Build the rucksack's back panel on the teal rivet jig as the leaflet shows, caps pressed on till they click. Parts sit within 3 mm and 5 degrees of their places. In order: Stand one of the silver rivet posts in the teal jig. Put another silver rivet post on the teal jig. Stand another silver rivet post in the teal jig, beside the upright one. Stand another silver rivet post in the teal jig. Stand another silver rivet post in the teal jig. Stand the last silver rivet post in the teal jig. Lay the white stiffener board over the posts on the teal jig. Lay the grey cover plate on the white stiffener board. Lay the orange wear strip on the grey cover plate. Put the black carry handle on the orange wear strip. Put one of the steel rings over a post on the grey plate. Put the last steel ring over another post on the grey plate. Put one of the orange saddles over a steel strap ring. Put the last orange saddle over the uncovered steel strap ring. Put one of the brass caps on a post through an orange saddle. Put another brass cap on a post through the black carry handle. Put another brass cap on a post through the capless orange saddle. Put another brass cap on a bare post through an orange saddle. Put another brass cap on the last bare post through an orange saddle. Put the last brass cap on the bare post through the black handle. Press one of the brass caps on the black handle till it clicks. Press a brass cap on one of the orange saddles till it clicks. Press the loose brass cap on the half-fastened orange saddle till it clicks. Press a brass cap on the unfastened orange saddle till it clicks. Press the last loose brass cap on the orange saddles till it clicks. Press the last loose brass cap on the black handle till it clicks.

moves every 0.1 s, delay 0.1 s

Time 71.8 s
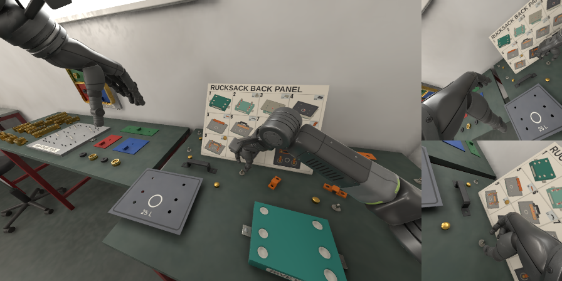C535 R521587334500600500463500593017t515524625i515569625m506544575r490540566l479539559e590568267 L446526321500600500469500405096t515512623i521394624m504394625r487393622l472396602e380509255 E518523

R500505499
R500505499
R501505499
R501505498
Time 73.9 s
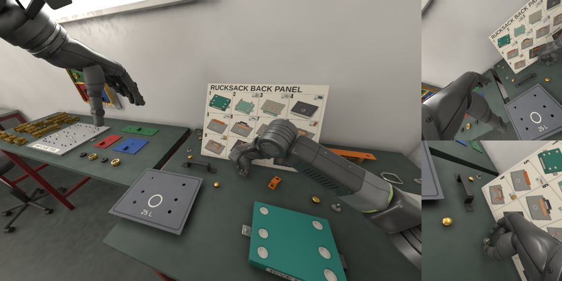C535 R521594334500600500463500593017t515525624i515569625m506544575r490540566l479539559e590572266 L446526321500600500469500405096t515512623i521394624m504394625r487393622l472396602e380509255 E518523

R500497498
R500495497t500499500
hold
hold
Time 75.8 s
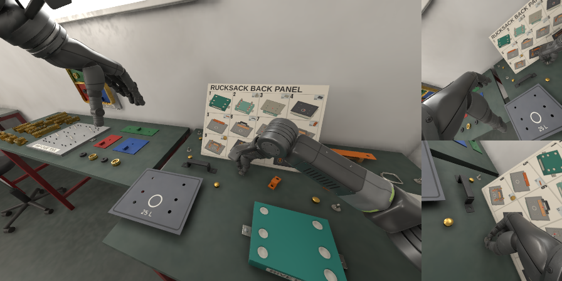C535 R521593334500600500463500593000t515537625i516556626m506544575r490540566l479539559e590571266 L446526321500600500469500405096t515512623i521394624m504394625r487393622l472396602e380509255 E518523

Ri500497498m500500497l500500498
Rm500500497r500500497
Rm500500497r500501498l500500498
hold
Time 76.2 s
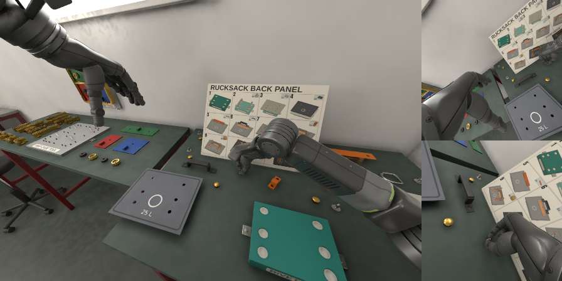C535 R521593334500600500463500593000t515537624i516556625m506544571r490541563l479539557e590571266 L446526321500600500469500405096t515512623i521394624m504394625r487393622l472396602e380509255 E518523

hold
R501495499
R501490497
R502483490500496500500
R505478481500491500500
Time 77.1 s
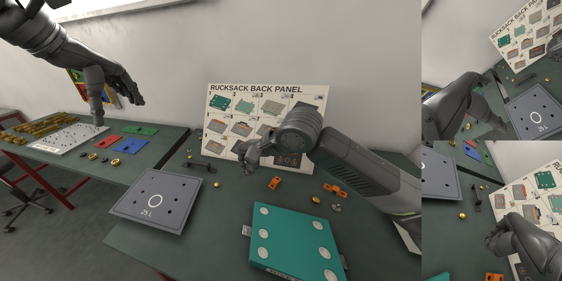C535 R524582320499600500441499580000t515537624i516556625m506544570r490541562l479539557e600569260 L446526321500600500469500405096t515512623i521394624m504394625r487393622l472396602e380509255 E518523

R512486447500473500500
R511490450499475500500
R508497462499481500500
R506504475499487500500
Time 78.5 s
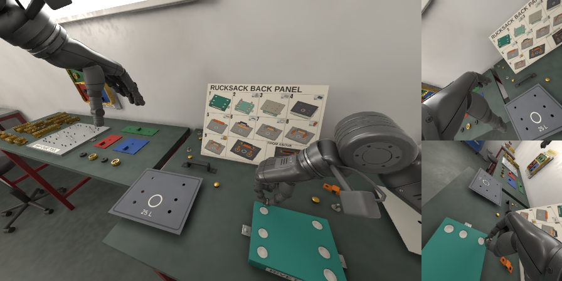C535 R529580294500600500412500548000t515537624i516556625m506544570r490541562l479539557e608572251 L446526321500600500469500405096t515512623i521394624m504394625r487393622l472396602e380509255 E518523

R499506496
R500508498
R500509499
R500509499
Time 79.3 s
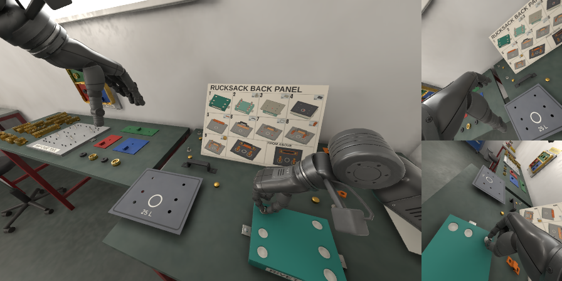C535 R528586294500600500412500548000t515537624i516556625m506544570r490541562l479539556e609576250 L446526321500600500469500405096t515512623i521394624m504394625r487393622l472396602e380509255 E518523

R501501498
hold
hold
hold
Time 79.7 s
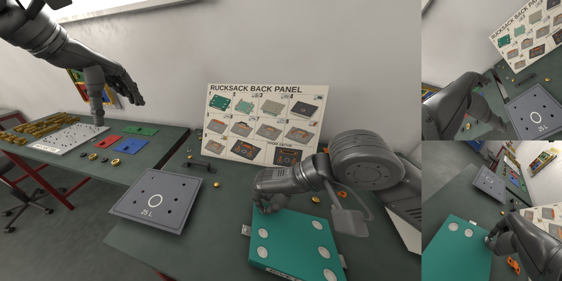C535 R529586294500600500412500548000t515537624i516556625m506544570r490541562l479539556e609576250 L446526321500600500469500405096t515512623i521394624m504394625r487393622l472396602e380509256 E518523

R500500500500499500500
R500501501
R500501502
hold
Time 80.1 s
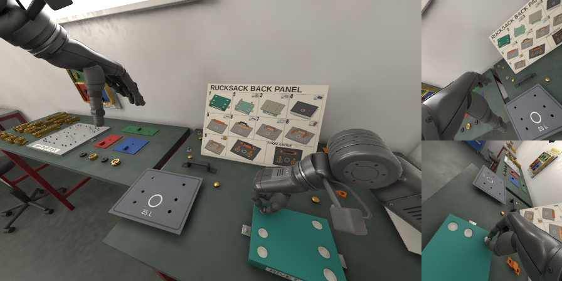C535 R528586294500600500412500547000t516537625i516556625m506544570r490541562l479539556e609576250 L446526322500600500469500405096t515512623i521394624m504394625r487393622l472396602e380509256 E518523

hold
hold
Rt500501500i500499500
R500499499t500499500i500499500
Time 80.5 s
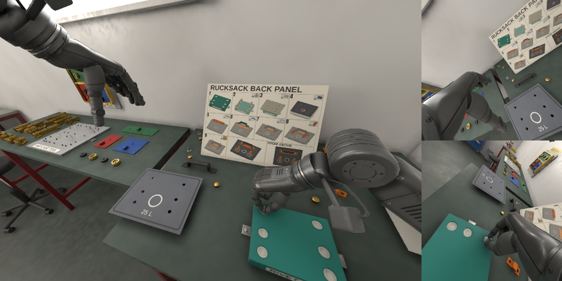C535 R528586295500600500412500547000t516537625i516556625m506544570r490541562l479539556e609576250 L446526322500600500469500405096t515512623i521394624m504394625r487393622l472396602e380509256 E518523

R501498499i500501500
R501498499t500498500i500502500
R501497499t500498500i500503500
R500496499t500497500i499503500
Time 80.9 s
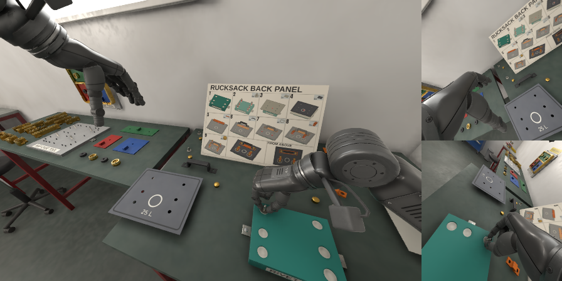C535 R528586295500600500412500547001t516535625i516558625m506544570r490541562l479539556e609575250 L446526321500600500469500405096t515512623i521394624m504394625r487393622l472396602e380509255 E518523

R500495499t500494500i499506500m500500502r500500502l500500501
R500495499t499495500l500500502
Rm500500502
R501498498m500500502r500500502l500500502
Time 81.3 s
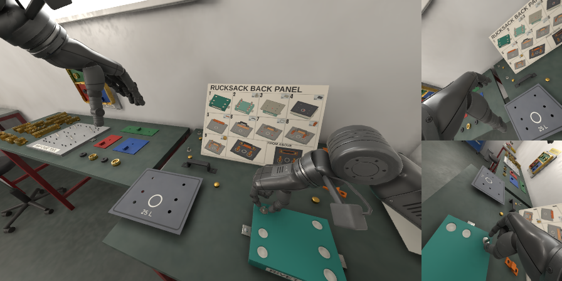C535 R528585295500600500412500547009t516529625i515563625m506544572r491541564l479539558e608575251 L446526321500600500469500405096t515512623i521394624m504394625r487393622l472396602e380509255 E518523

Ri500501500
hold
Rm500500501r500499501
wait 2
Ri500502500
hold
R500496499
R500492499
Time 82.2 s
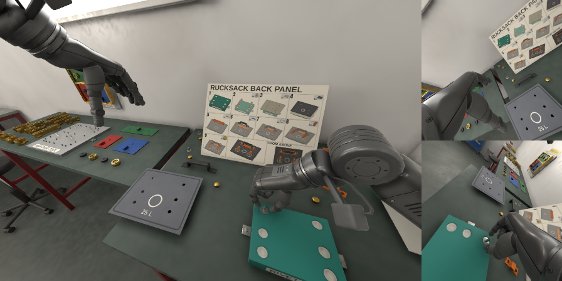C535 R528585294500600500412500547011t515529625i515565625m506544574r491540566l479539559e608575251 L446526321500600500469500405096t515512623i521394624m504394625r487393622l472396602e380509255 E518523

R505485499501502500500
R514479499503504500500e509486494
R523473504506509500500
R530470512511516500500
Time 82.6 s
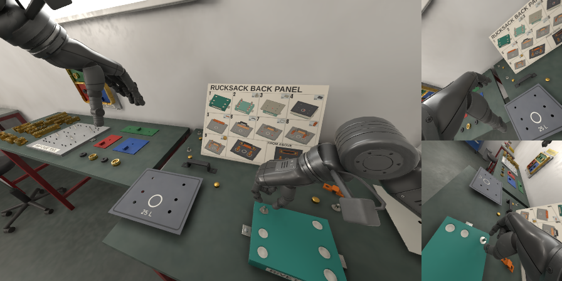C535 R532579295500600502414499550011t515529625i515566625m506544574r491540566l479539559e611570249 L446526321500600500469500405096t515512623i521394624m504394625r487393622l472396602e380509255 E518523

R532472520514522499500
R531477525515525497500
R529484528514526496500
R530489530513527496500
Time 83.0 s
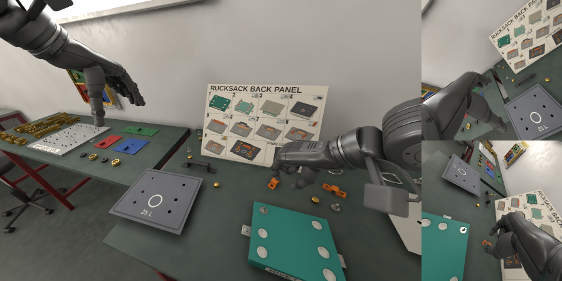C535 R544568304506598520432489573011t515529625i515566625m506544574r491540566l479539559e616565245 L446526322500600500469500405096t515512623i521394624m504394625r487393622l472396602e380510256 E518523

R534494531511528496500
R539498532509529495500
R543504531506529497500
R545511526502528499500
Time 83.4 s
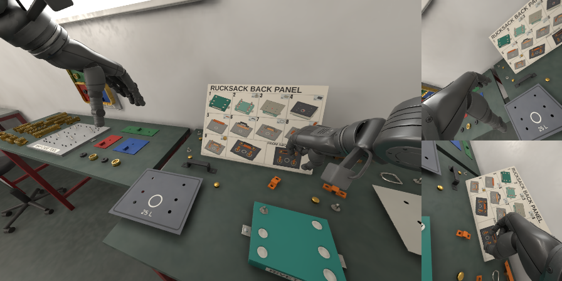C535 R559567318521594528464481591011t515529625i515566625m506544574r491540566l479539559e616563245 L446526322500600500469500405096t515512623i521394624m504394625r487393622l472396602e380510256 E518523

R544517516498527503500
R540521503495526507500
R532523487493523511500
R525525473492521514500e512510480
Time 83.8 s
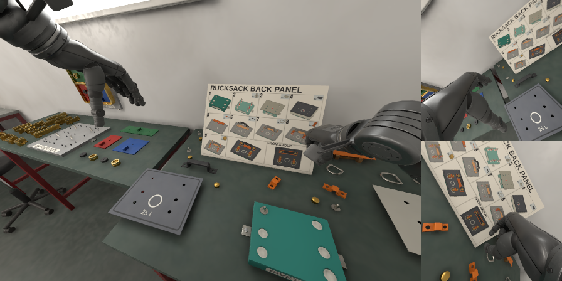C535 R576574322523596516501484599011t515529625i515566625m506544574r491540566l479539559e617567242 L446526321500600500469500405096t515512623i521394624m504394625r487393622l472396602e380510255 E518523

R517524463492519516500e515510473
R512523456493516516500
R509518459495511513500
R506513468497506507500
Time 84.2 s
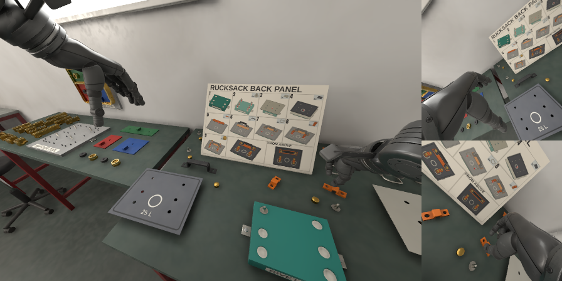C535 R581584307504600503528496596011t515529625i515566625m506544574r491540566l479539559e623571229 L446526321500600500469500405096t515512623i521394624m504394625r487393622l472396602e380510255 E518523

R503507481498503503500
R501503491
hold
hold
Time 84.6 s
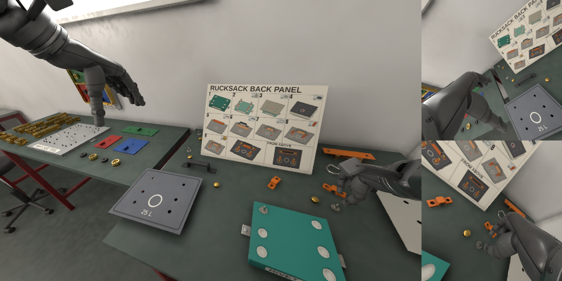C535 R583587300500600500532500595011t515529625i515566625m506544574r491540566l479539559e625572225 L446526322500600500469500405096t515512623i521394624m504394625r487393622l472396602e380510256 E518523

hold
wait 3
R497501497
R494503496
R494506495
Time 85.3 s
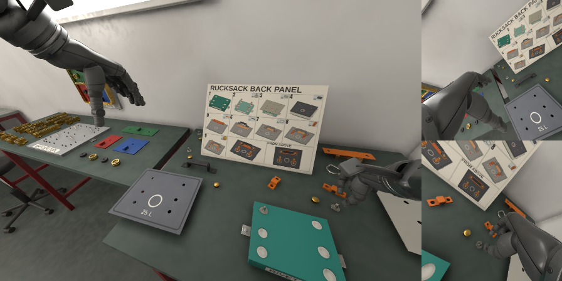C535 R582587300500600500531500595011t515529625i515566625m506544574r491540566l479539559e625572225 L446526322500600500469500405096t515512623i521394624m504394625r487393622l472396602e380510256 E518523

R496508497
R498510498
R500511499500499500500
R500509499
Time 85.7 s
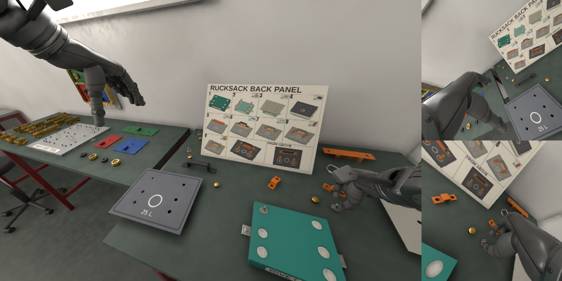C535 R580590299500600500531500595011t515529625i515566625m506544574r491540566l479539559e625573225 L446526322500600500469500405096t515512623i521394624m504394625r487393622l472396602e380510256 E518523

R500506499
hold
hold
hold
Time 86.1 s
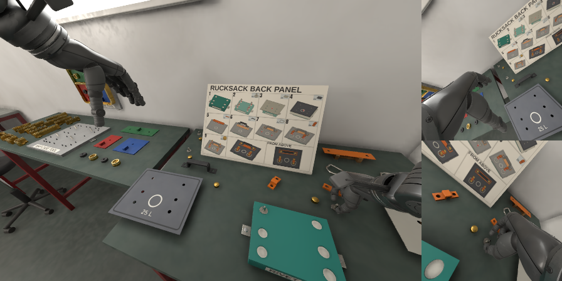C535 R580593299500600500531500595011t515529625i515566625m506544574r491540566l479539559e625575224 L446526322500600500469500405096t515512623i521394624m504394625r487393622l472396602e380510256 E518523

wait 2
Rt500506500i500496500
hold
Rt500506500i500495500
Rt499506499i500495500
Rt499505499i500495500
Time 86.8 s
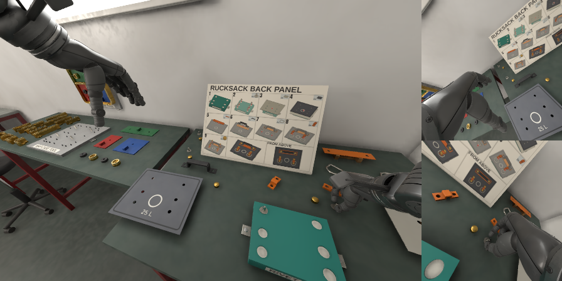C535 R580593299500600500531500595003t515535625i516561625m506544574r491540566l479539559e625575224 L446526322500600500469500405096t515512623i521394624m504394625r487393622l472396602e380510256 E518523

Rt500505500i501495500
Rt500502500
Rt501502499i501497499m500500499r499501499l500500499
Rm500500497r499501498l500500498
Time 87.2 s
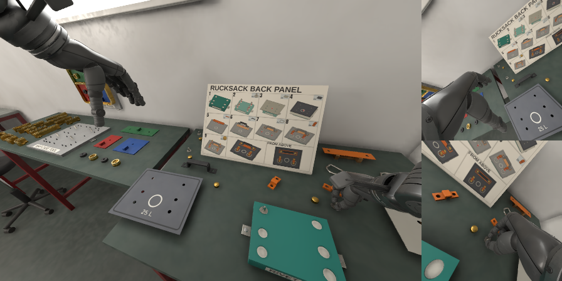C535 R580593299500600500531500595000t515538625i516558626m506544574r491540566l479539559e625575224 L446526322500600500469500405096t515512623i521394624m504394625r487393622l472396602e380510256 E518523

Rt500505499i500495499r500500498
Rt500505499m500500497r500500498l501500498
hold
hold
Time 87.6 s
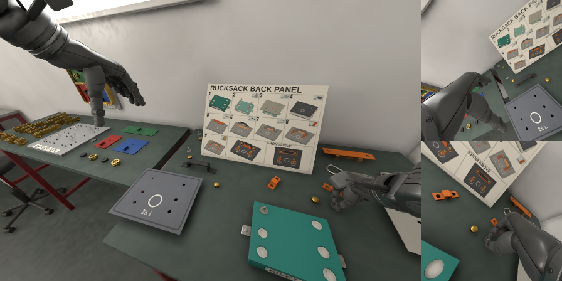C535 R580593299500600500531500595000t515538625i516557626m507544571r490540563l479539557e625575224 L446526322500600500469500405096t515512623i521394624m504394625r487393622l472396602e380510256 E518523

R500496499
R500490498
R497479496500497500500
R491468493500492500500
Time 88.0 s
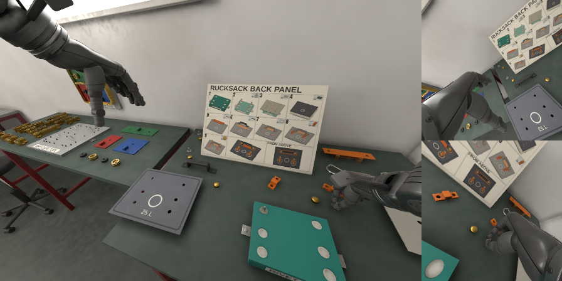C535 R580592299500600500531500595000t515538625i516557626m507544570r490540563l479539557e625574224 L446526322500600500469500405096t515512623i521394624m504394625r487393622l472396602e380510256 E518523

R480462487500483501500
R470461481500475500500
R465466477500470500500
R463473476500469500500
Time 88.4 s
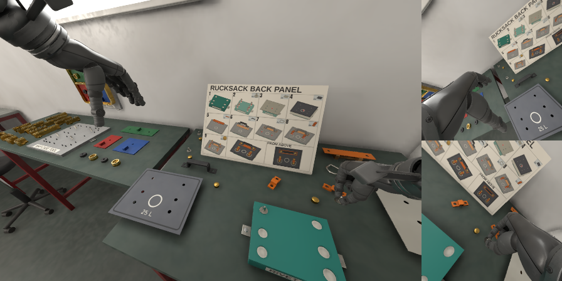C535 R571577293500600500505500600000t515538625i516557626m507544570r490540563l479539557e624568228 L446526322500600500469500405096t515512623i521394624m504394625r487393622l472396602e380510256 E518523

R465489477500470501500
R468504479500473501500
R479517485500482501500
R490520492500492501500
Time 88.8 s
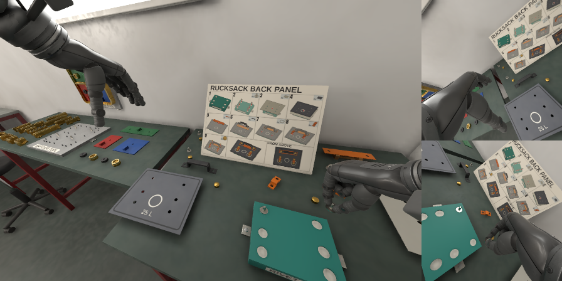C535 R558574285500600500466500594000t515538625i516557626m507544570r490540563l479539557e624570229 L446526322500600500469500405096t515512623i521394624m504394625r487393622l472396602e380510256 E518523

R498514497500498500500
hold
R500500499500500500500
hold
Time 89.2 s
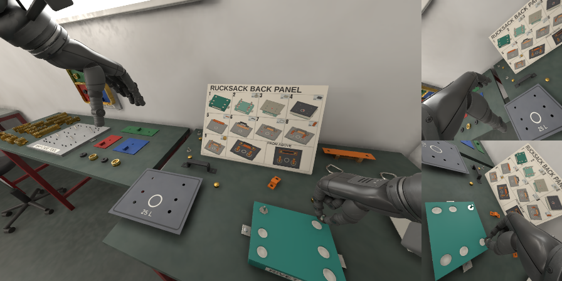C535 R557579284500600500463500593000t515538625i516557626m507544570r490540563l479539557e624572228 L446526322500600500469500405096t515512623i521394624m504394625r487393622l472396602e380510256 E518523

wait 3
R501504499502500502500
R501509499503500504500
R501512499
R500510499e503503491
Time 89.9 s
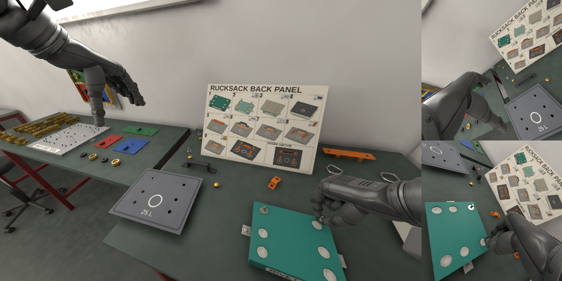C535 R557582284497600502463497593000t515538625i516557626m507544570r490540563l479539557e625574224 L446526322500600500469500405096t515512623i521394624m504394625r487393622l472396602e380510256 E518523

R499509499
R500507499
R500506499
R500503499
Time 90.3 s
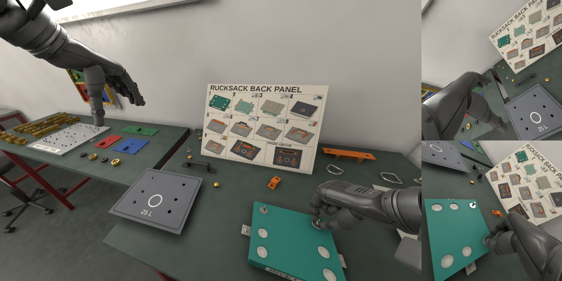C535 R556585284496600503463496593000t515538625i516557626m507544570r490540563l479539557e625575222 L446526322500600500469500405096t515512623i521394624m504394625r487393622l472396602e380509256 E518523

R500501499
hold
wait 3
E492501
E470505
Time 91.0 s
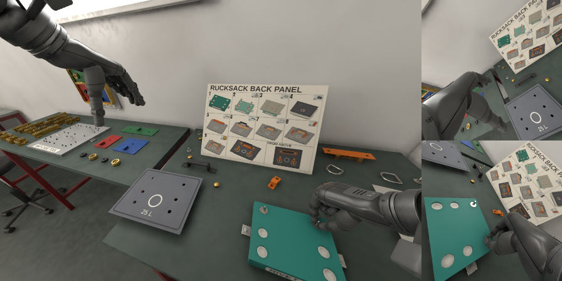C535 R556586284496600503463496593000t515538625i516557626m507544570r490540563l479539557e625575222 L446526322500600500469500405096t515512623i521394624m504394625r487393622l472396602e380509256 E518523

E438511
E404518
E378523
E365525
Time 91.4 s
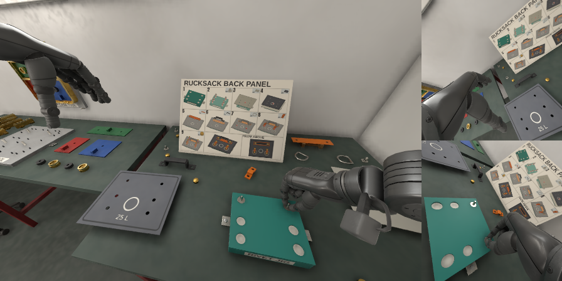C537 R542585295496600502445496583000t515538625i516557626m507544570r490540563l479539557e623574248 L427525309500600500489500401096t515512623i521394624m504394625r487393622l472396602e375508231 E506525

E367524
E385521
E416515
hold
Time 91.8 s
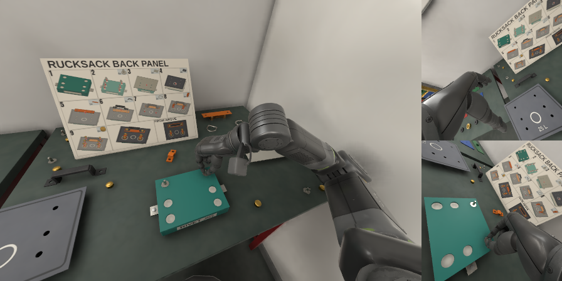C542 R493582308496600499408496538000t515538625i516557626m507544570r490540563l479539557e586572313 L389523255500600500546500411096t515512623i521394624m504394625r487393622l472396602e390506162 E472532

Rt502504499i501495498m500500499r500501499
hold
hold
hold
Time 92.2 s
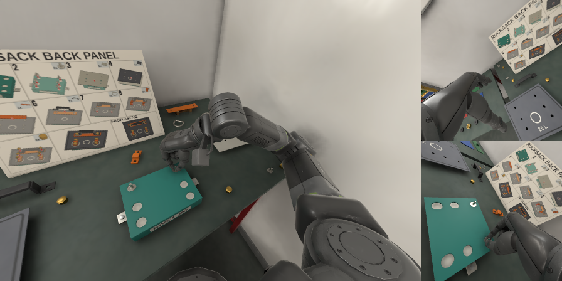C543 R483582307496600499404496527000t515538625i516557626m507544570r490541562l479539556e575572323 L386523242500600500556500417096t515512623i521394624m504394625r487393622l472396602e398506150 E465533

hold
hold
Rt500503499i500497499
Rt500501500i500499500
R501495499t500499500i500501500
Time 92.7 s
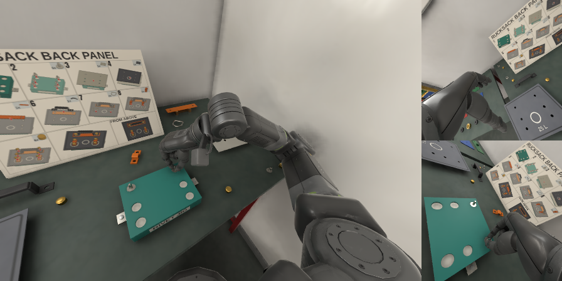C543 R483582307496600499404496527000t515538625i516557626m507544569r490541562l479539556e575572323 L386523242500600500556500417096t515512623i521394624m504394625r487393622l472396602e398506150 E465533

R500489501500501500500t500498500i500501500
R498484510501505500500t500498500i500502500
R497482521503511499500t501497500i500503500
R498485536504518498500t500493500i499507500m500500501r500500501l500500501
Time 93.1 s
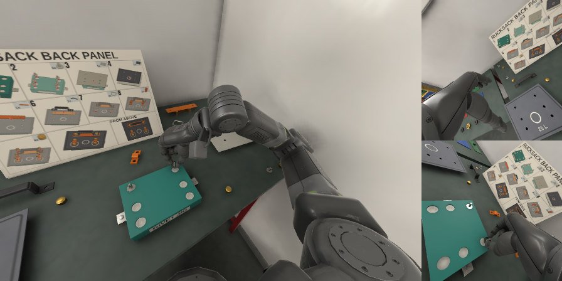C543 R482577311496600500406496534001t515535625i516559626m507544569r490541562l479539556e572569325 L386522242500600500556500417096t515512623i521394624m504394625r487393622l472396602e398506150 E465533

R500488546504524497500t500493500m500500502r500500502l500500502
R502491553503528497500m500499503
R504491556502529497500m500499503r500500502l500500502
R505491556499528498500m500500502
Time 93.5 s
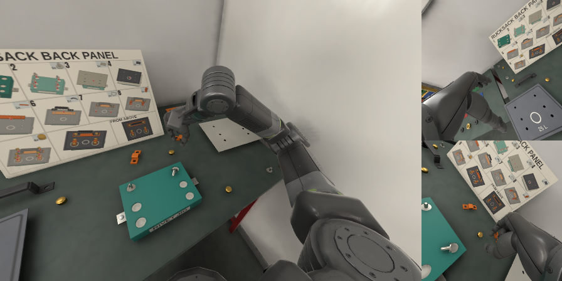C543 R483573331502600504424498565010t515529625i515565626m507543573r490541564l479539558e568565327 L386523242500600500556500417096t515512623i521394624m504394625r487393622l472396602e398506150 E465533

R506491557497527500500m500500502r500499501
R508489557495525504500r500499501
R510487556493524507500
R512486556492523510500
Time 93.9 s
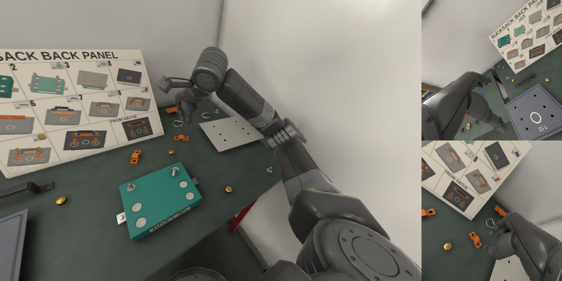C543 R485569354498600496451502587011t515528625i515565626m507543574r490540566l479539559e565563327 L386523242500600500556500417096t515512623i521394624m504394625r487393622l472396602e398506150 E465533

R514486555492523512500
R517486555493524513500
R519487554495524514500e502494500
R522491552497525512500e502494500
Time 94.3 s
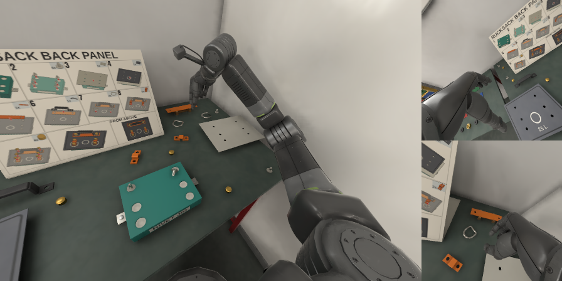C543 R490564376479597489480507598011t515528625i515565626m507543574r490540566l479539559e564561328 L386523242500600500556500417096t515512623i521394624m504394625r487393622l472396602e398506149 E465533

R525494550499527510500e501495501
R526500546500528505500
R526506541501529500500
R526511536501528494500
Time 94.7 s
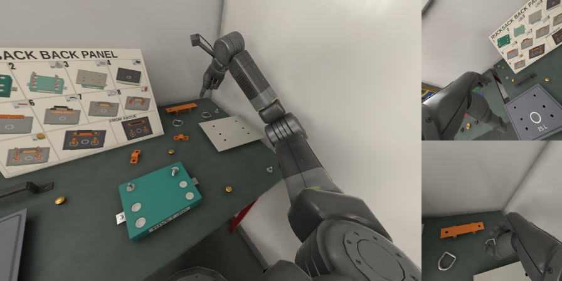C543 R500564395468595498518508598011t515528625i515565626m507543574r490540566l479539559e563558328 L386522242500600500556500417096t515512623i521394624m504394625r487393622l472396602e398506149 E465533

R525514531500527490500
R524518527499526488500
R523521524497525486500
R522525520496524485500
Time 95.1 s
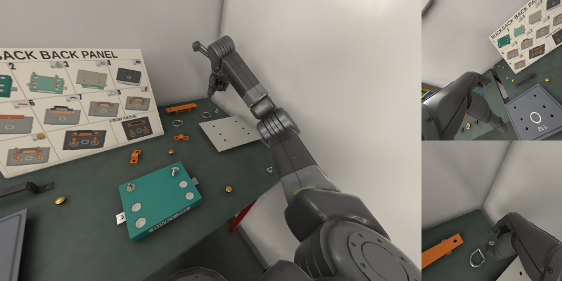C543 R511572407484599504552505585011t515528625i515565626m507543574r490540566l479539559e554555329 L386522242500600500556500417096t515512623i521394624m504394625r487393622l472396602e398506149 E465533

R520526515495522486500
R515525508496516490500
R509520501497509494500
R505512498499504497500
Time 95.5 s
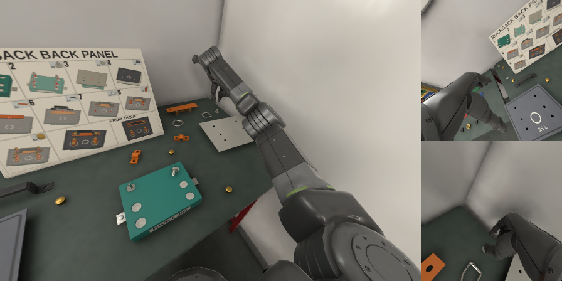C543 R518581411498600500571501571011t515528625i515565626m507543574r490540566l479539559e545554329 L386522242500600500556500417096t515512623i521394624m504394625r487393622l472396602e398506149 E465533

hold
hold
hold
hold
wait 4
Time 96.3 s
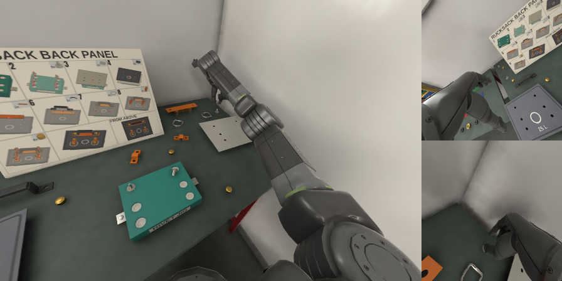C543 R518583410499600500571500570011t515528625i515565626m507543574r490540566l479539559e544555329 L386522242500600500556500417096t515512623i521394624m504394625r487393622l472396602e398506149 E465533

hold
R500499499
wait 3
R502499495
R503499491500500499500
R504501489
R504503490
